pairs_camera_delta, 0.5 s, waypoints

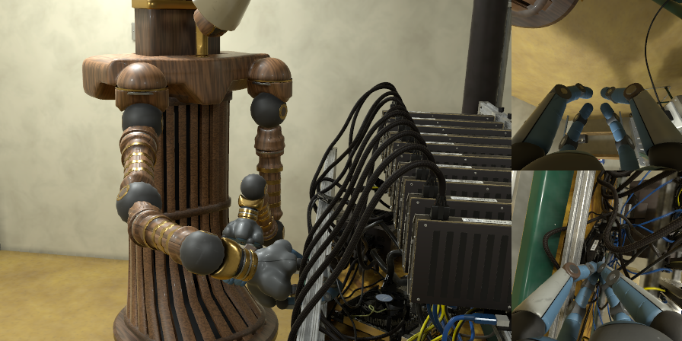R 147 237 1279, 87 30 39, 49 -48 -73, 5, tips 0 -11 180, 9 0 183, 2 14 183, -7 2 179. L -62 319 1876, -20 95 -23, 87 28 40, 28, tips 0 24 179, 24 0 179, 0 -24 179, -24 0 179. Camera 1392, 2 -97 -25

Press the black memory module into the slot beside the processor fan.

R: position x=-70 y=-2 z=-13 rotation rx=+0.6 ry=+2.7 rz=-1.8 grip=-5 thumb thumb_x=+0 thumb_y=-1 thumb_z=-1 index index_x=+4 index_y=+0 index_z=-4 middle middle_x=-2 middle_y=-1 middle_z=-4 ring ring_x=-6 ring_y=-2 ring_z=-1 | L: position x=+0 y=+0 z=+0 grip=-1 index index_x=+0 index_y=+0 index_z=+0 middle middle_x=+0 middle_y=+0 middle_z=+0 ring ring_x=+0 ring_y=+0 ring_z=+0
